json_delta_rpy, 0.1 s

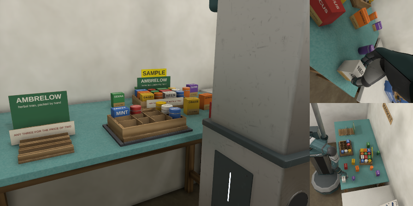R 301 364 70, 41 -10 -91, -1 99 -11, 45, tips 15 16 125, 21 75 126, 4 77 126. Base. Camera -524 -385 322, 38 89 -25, 92 -39 0

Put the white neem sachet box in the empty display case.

{"arm": {"grip": 0.31, "thumb": {"thumb_x": 0.0, "thumb_y": 4.5, "thumb_z": -1.0}, "index": {"index_x": 0.1, "index_y": -2.2, "index_z": -0.9}}}
